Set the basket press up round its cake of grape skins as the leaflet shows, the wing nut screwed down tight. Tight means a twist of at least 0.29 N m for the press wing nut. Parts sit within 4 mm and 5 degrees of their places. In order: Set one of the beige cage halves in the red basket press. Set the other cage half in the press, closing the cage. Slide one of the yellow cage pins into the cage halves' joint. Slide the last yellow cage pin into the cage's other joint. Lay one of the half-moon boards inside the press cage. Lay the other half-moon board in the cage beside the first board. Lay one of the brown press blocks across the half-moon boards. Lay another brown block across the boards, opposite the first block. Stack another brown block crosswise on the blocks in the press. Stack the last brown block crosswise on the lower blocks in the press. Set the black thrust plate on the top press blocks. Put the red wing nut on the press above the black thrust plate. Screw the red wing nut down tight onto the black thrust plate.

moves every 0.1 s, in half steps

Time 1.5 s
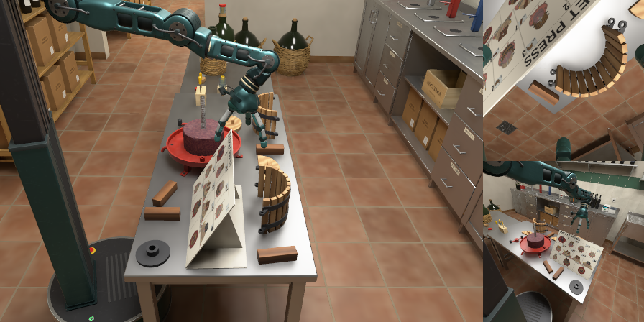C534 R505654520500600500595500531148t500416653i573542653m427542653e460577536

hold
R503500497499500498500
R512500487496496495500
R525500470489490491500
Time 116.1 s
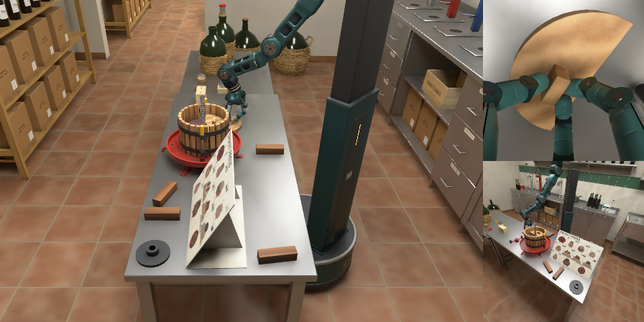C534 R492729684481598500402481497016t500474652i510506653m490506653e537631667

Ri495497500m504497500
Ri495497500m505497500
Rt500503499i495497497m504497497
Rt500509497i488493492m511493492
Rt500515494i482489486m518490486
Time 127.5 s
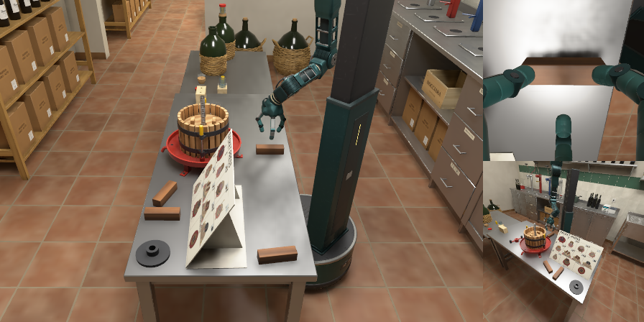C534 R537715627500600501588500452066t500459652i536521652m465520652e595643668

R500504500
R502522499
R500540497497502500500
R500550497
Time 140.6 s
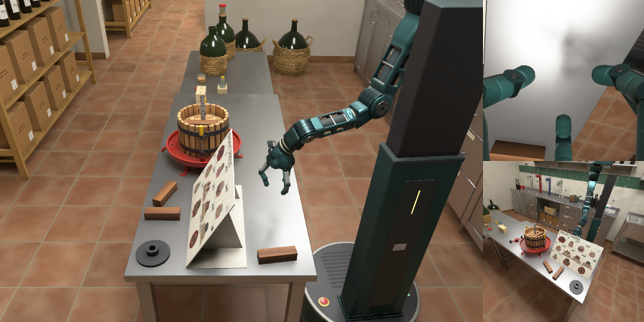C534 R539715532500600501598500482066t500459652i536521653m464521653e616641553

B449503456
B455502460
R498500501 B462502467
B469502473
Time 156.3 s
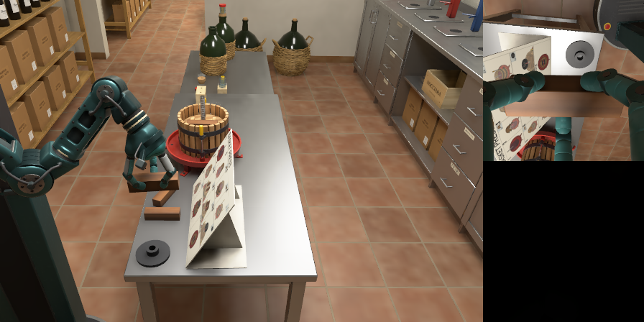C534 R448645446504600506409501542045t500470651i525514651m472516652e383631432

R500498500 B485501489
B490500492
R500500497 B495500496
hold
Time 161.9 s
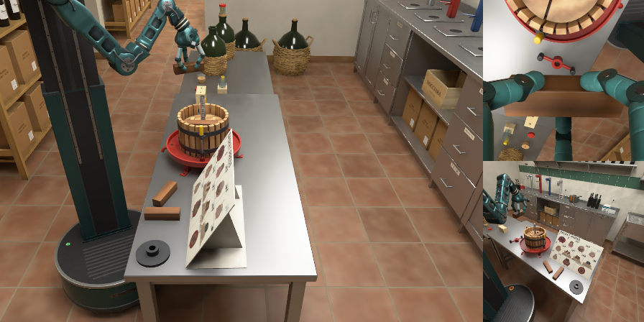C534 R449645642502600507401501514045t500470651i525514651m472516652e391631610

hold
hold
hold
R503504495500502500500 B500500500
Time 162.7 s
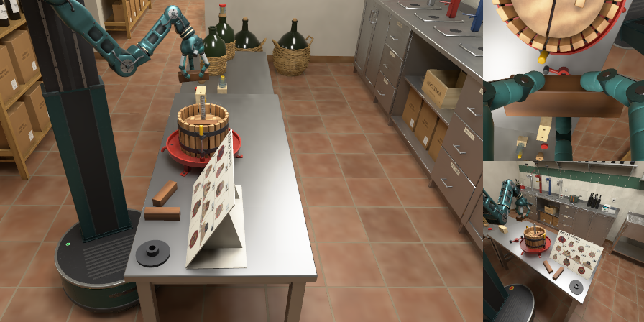C534 R454653638501600504403500526045t500470651i525514651m472516652e392632608

R550578448494534500500
R538564456494526500500
R520536474497516500500
R506510492
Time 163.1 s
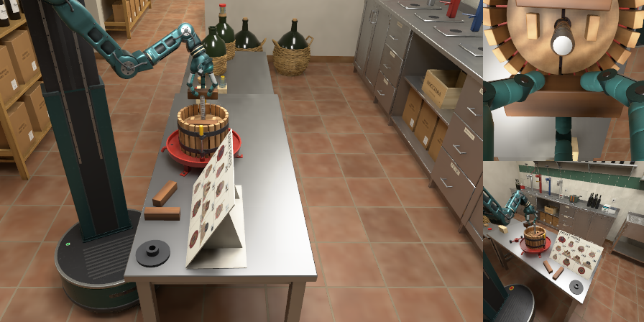C534 R464668628500600500411500546045t500470651i525514651m472516652e394632604

R500500500
hold
R499502498
R499516490
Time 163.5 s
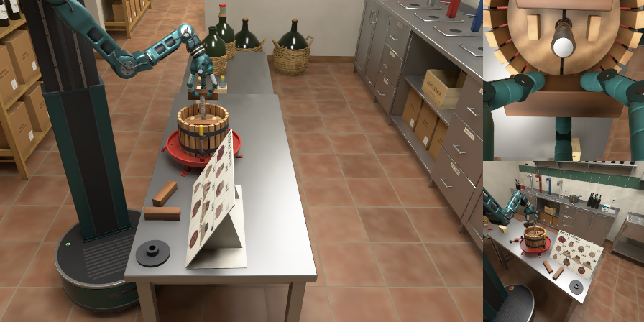C534 R464669627501600500412500547045t500470651i525514651m472516652e394632604

R501532480500500497500
R500542479
R500546482502498499500
R498550489
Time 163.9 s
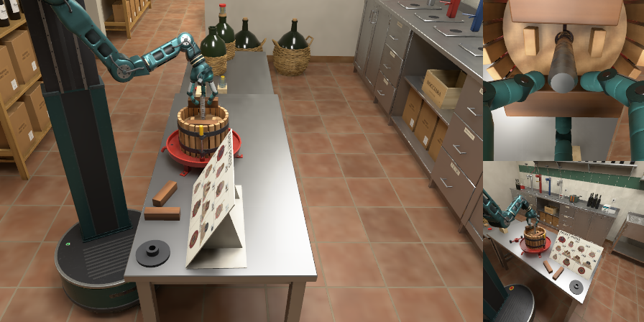C534 R464678623501600500412501547045t500470651i525514651m472516652e391634601

R499552496
R500548500
R501542502
R500532500
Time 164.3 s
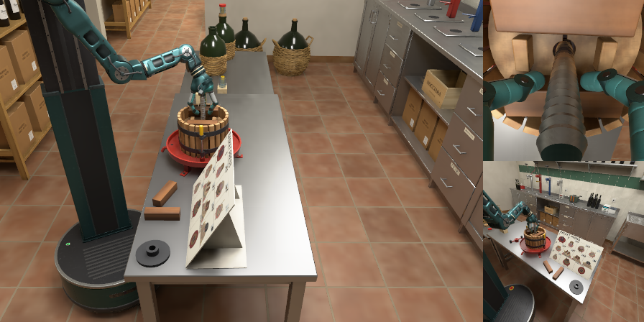C534 R464688623501600501412501547045t500470651i525514651m472516652e389635600

R499520498
R499510498
hold
hold
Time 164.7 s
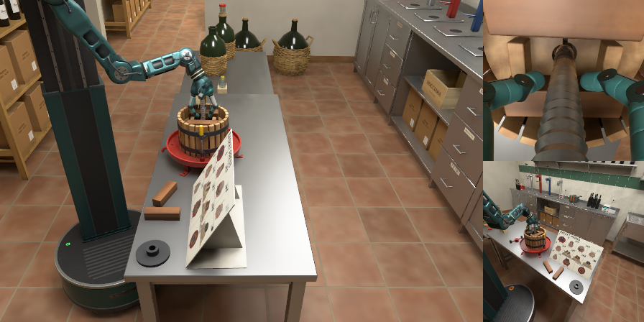C534 R464691623502600500411502547045t500470651i525514651m472516652e389635600

Rt500502499i496498498m508495497
Rt500499500i500500499m504498499
Rt500496501i504502501m499500500
Rt500496502i505503502m498501501
R498496501t500496501i505503502
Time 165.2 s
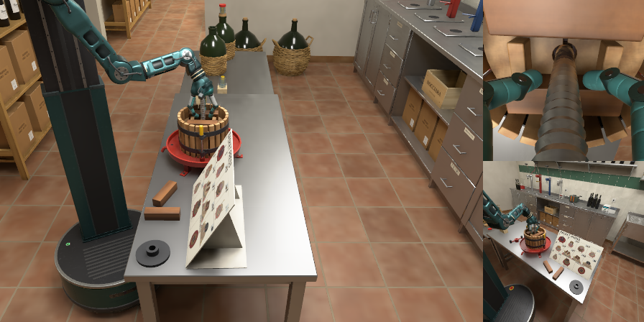C534 R464691623502600500412502547051t500466652i528516652m470517652e389635600

R498480501m499501500
R500460500t500499500
R500444500
R500436500
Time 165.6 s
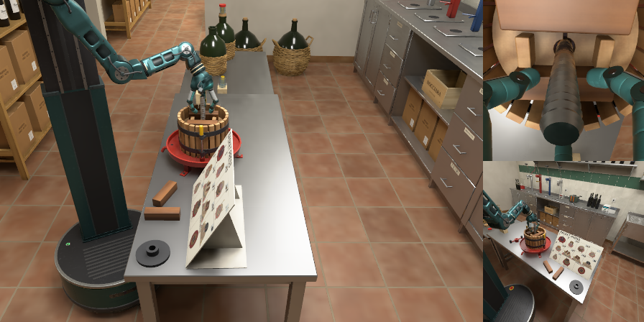C534 R464683623502600501412501547055t500464653i531518653m469518652e389635600

R500432500
R499446498
R499474498
R500494500
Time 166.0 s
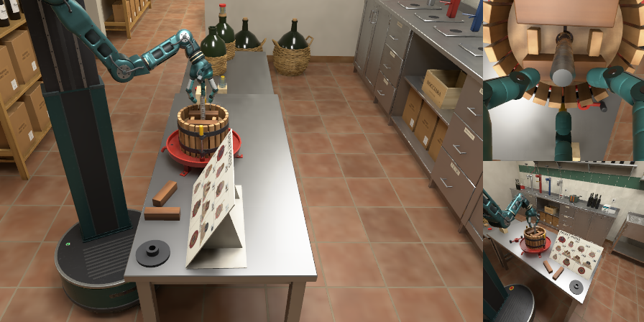C534 R464672623502600501412501547055t500464653i531518653m469518652e391634601

hold
hold
R499466508505504496500t500495500i505503500m495503500
R502434511511510491500
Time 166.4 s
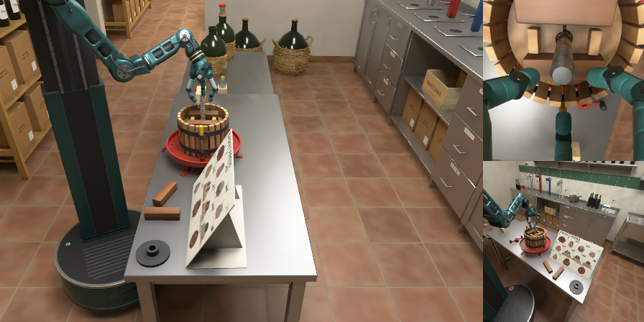C534 R464670623503600502412502548057t500463653i532518653m468518652e392634601

R508422485515520484500
R515434447515528481500t500498500
R520468411509530486500
R522502392503530492500
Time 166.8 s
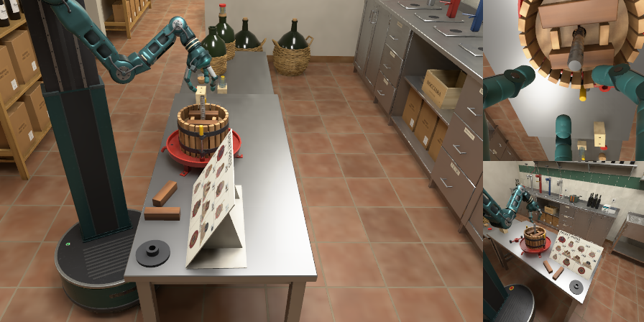C534 R467657614516598510423506563066t500459653i536521653m464521652e392634597

R516526388499528493500
R508538391496526495500
R495546395496526498500
R485550398497526500500
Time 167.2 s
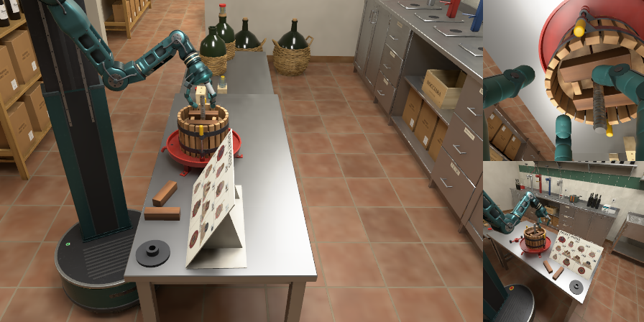C534 R469664590521598505437509577066t500459653i536521653m464521652e388638589

R475556402497526503500
R466560407498526504500
R456566414498526507500
R448568420498524507500
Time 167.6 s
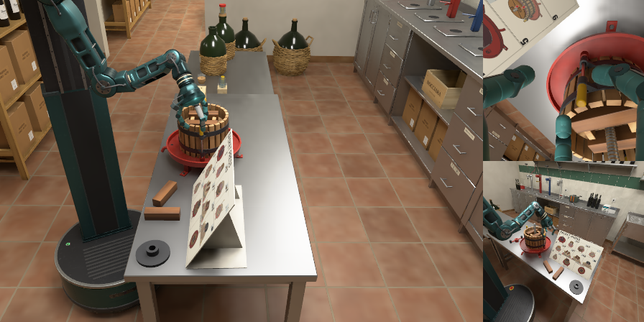C534 R462677570518598501453508588066t500459653i536521653m464521652e380641582

R441568427498524507500
R438570432499522508500
R436572436501522510500
R437576441501522510500
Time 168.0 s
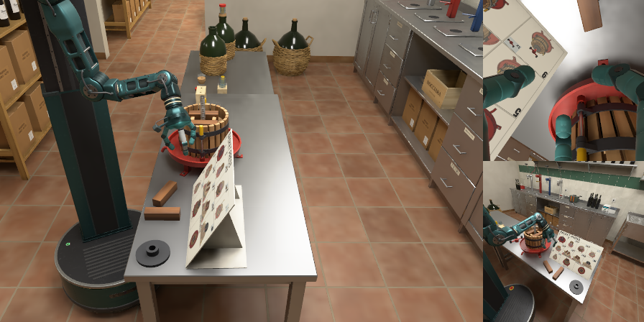C534 R449692555511599499468505595066t500459653i536521653m464521652e371643579

R441584445501522513500
R448588450501520513500
R457582458502516511500
R468568470502512511500
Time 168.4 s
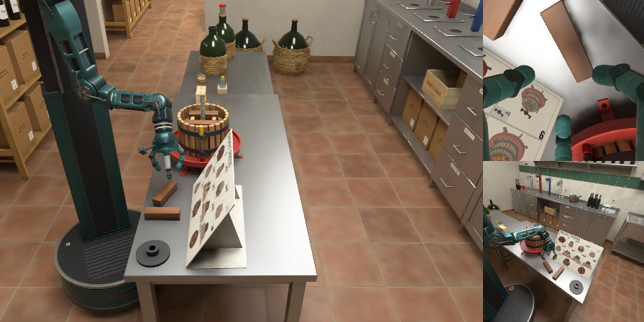C534 R437711544502600500482501598066t500459653i536521653m464521652e369644577

R483540483501508507500
hold
hold
hold
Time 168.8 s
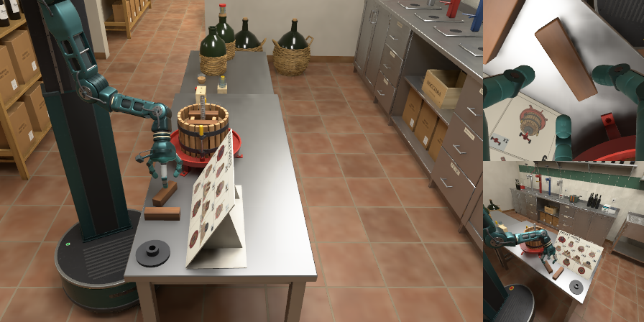C534 R435716542499600500486500599066t500459653i536521653m464521652e371643576

hold
hold
R500522500
R500544500499500498500
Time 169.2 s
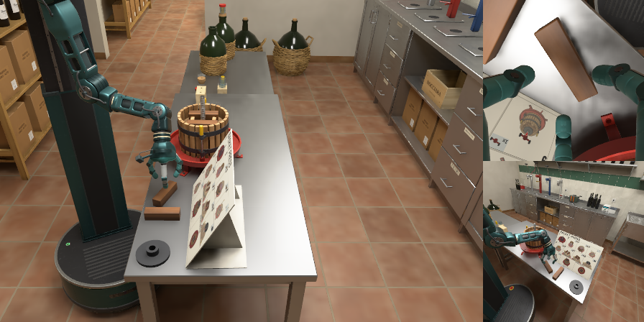C534 R435718542499600500485500599066t500459653i536521653m464521652e371643576

R501550502
R501548502
R500544500
R500538500
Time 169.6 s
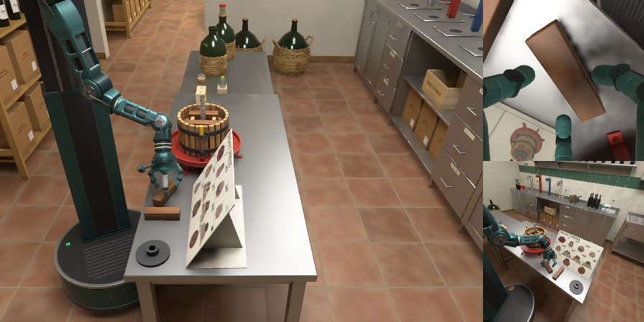C534 R435728542500600499485500599066t500459653i536521653m464521652e375642575

R499530498
R500524500
R500514500
hold
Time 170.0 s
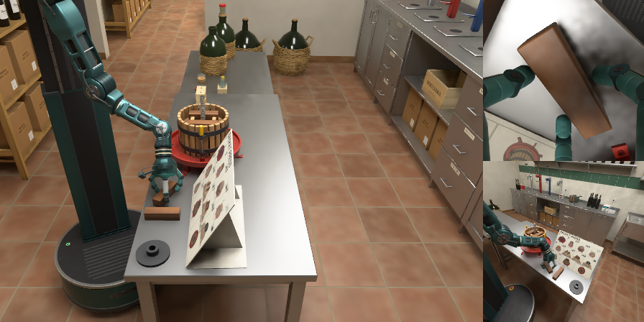C534 R435733542500600499485501599066t500459653i536521653m464521652e378641574

hold
Rt500503500i497498500m502499500
Rt500509500i492496500m507496500
Rt500512500i489494500m510494500
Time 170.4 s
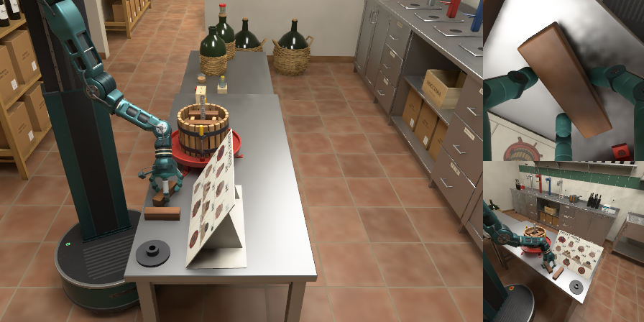C534 R435733542500600499485501599056t500465653i531518653m468518653e378641574

Rt500508500i494496500m507496500
Rt500502499i496498498m503498499
Rt500504497i492495496m505497497
R500498500t500506497i489494495m508495496
R500488500m507496497
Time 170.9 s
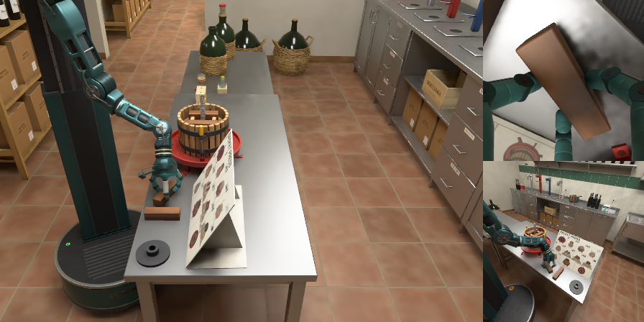C534 R435733542500600499485501599045t500470651i528516652m474515651e378641575

R500478500t500507499i488493496m508496498
R500468500
R497460500m507496498
R500454500t500505498m507496498
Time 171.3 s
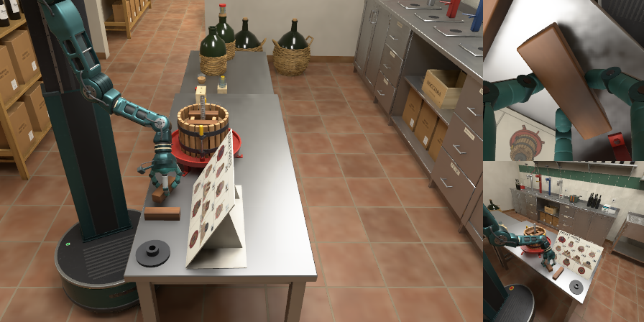C534 R435727542500600499485501599043t500472652i529516652m476514651e374643576

R500456500
R500472500
hold
hold
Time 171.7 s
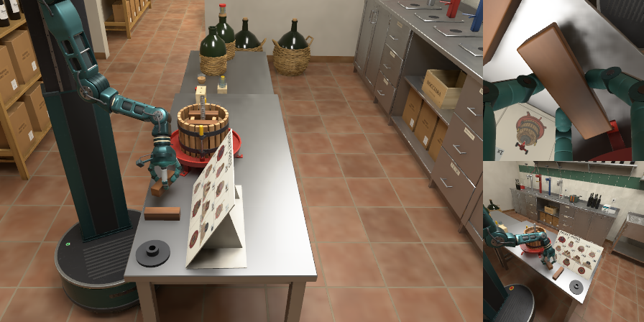C534 R435721542500600499485501599042t500472651i529517652m476514651e372643576

hold
R504470523506496500500
R505440549510490502500
R504420565514486504500
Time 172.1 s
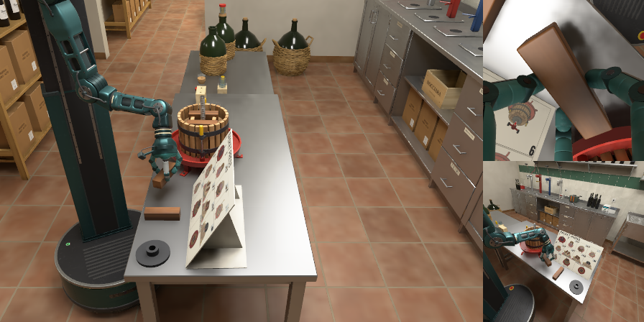C534 R436713549499600504481496598042t500472651i529517652m476514651e370644577

R501412577517486504500
R501404579518484503500
R501400577518482503500
R499400575515480502500
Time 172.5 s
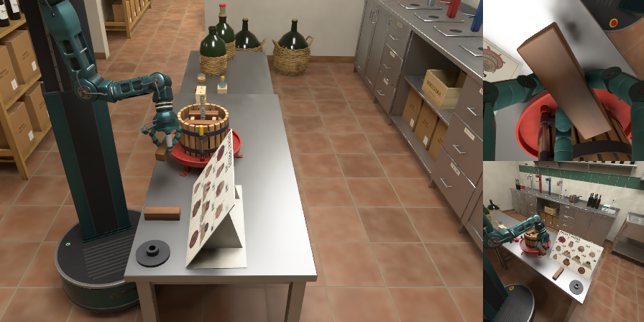C534 R436692565497599515469484594042t500473651i529517652m476514651e367644580

R502400578508480501500
R509408586502480499500
R518420596496478495500
R526440608492480494500
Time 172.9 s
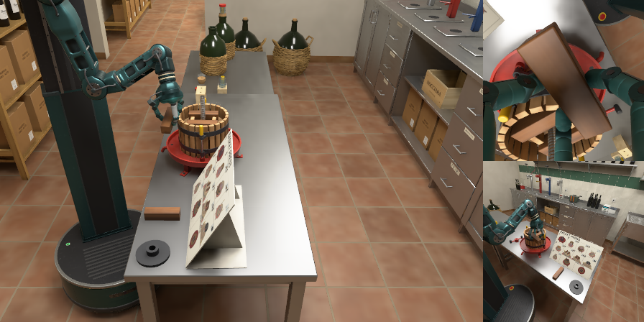C534 R437675582497599515456485589042t500473651i529517652m476514651e372643583

R535460616488484492500
R542476617485488492500
R547486614486492493500
R551494591490496498500
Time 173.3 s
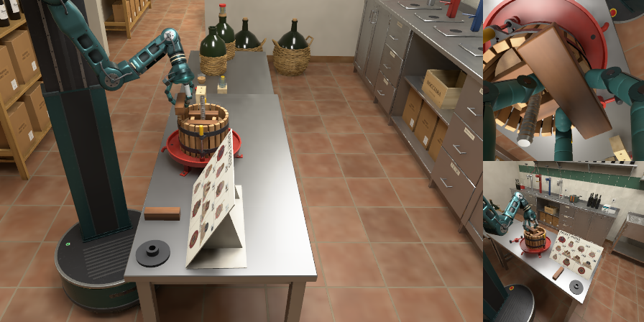C534 R446669606501600504448498585042t500473651i529517652m476514651e382639594

R550500560491500502500
R532500528
R512500508
hold
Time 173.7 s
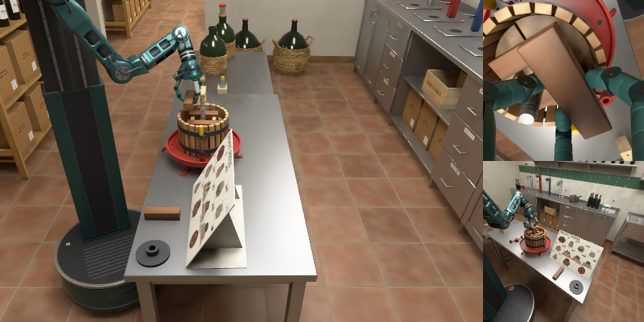C534 R454670614500600499448501585042t500473651i529517652m476514651e390635601

hold
hold
hold
R511518501500502500500
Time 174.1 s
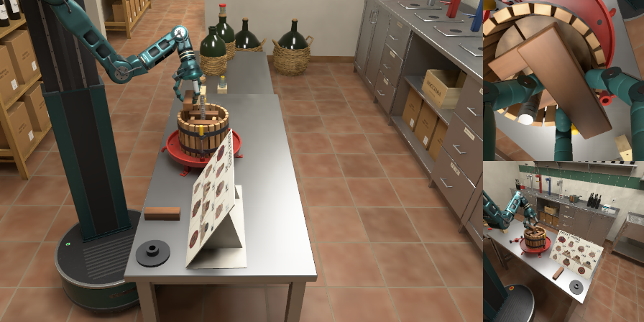C534 R453670614500600500448500585042t500473651i529517652m476514651e389635600

R520534501500502503500
R521540500
R518540500
R513538499
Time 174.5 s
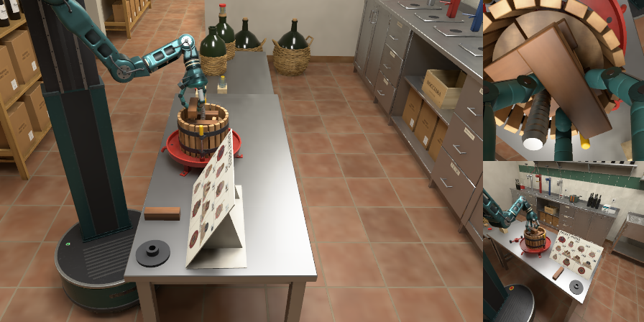C534 R458679614498600500448500586042t500473651i529517652m476514651e391634601

R506532500
R500524500
R500518500
R500510500
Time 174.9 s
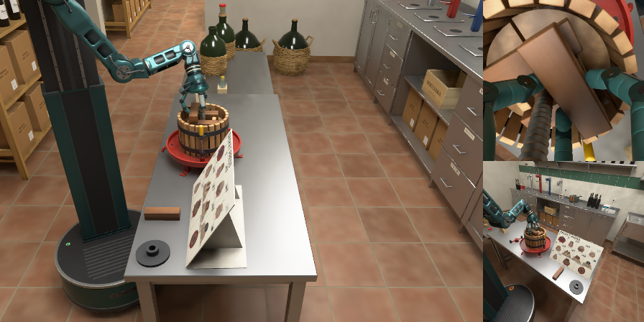C534 R458684614499600500448500586042t500473651i529517652m476514651e391634600

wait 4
R499500498
Rt500501499i491495497m503499499
Rt500495501i498499499m497502501
Rt500492501i502501500m493504501
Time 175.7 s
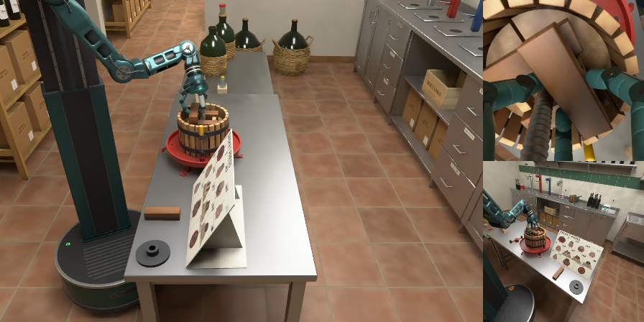C534 R458684614499600500448500586044t500471651i529517652m476514651e391634600

Rt500492501i502501500m492504501
Ri502501500m493504501
R500498500m497502501
R500482500m500500501
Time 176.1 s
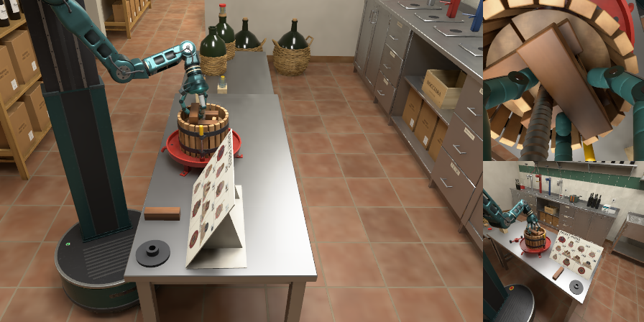C534 R458684614499600500448500586057t500463652i531518652m468519652e391634600

R500464500
R500448500
R500436500
R501428502
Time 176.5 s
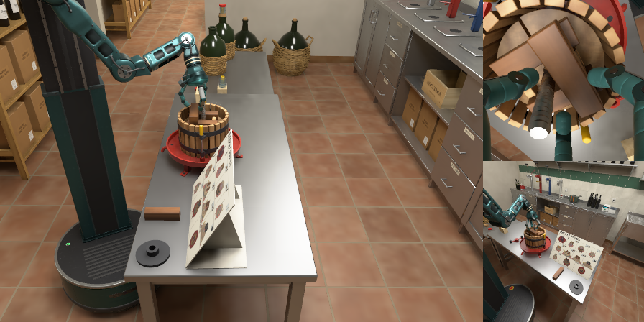C534 R458673614499600500449500586057t500463652i532518652m469518653e393633601

R500432500m500500499
R500458500
R500486500
hold
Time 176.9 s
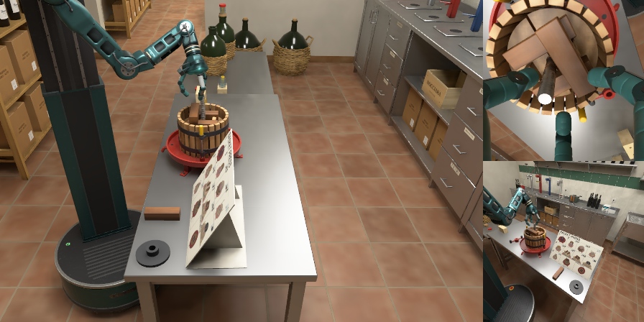C534 R458664614499600500448500586056t500463652i532518652m469518652e395631602

hold
R526482485504502499500t500495500i504502500m495503500
R552468462509506495500
R557482429508510493500
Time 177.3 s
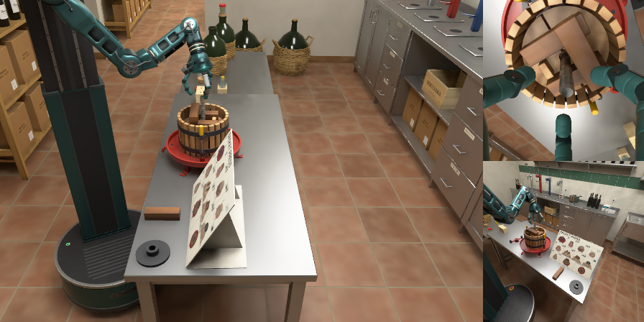C534 R465660609501600504451498587065t500459652i535520652m465520652e399629601

R546510401505514496500m499501500
R526534387499516498500
R504550387494516500500
R487560391492516499500
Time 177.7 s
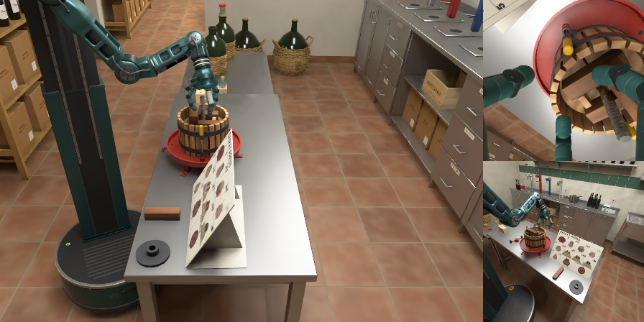C534 R470667588502600503460498592066t500458652i535520652m464521652e400631591

R477564395493516501500
R471566398494516502500
R467568399495516504500
R464570401497516503500
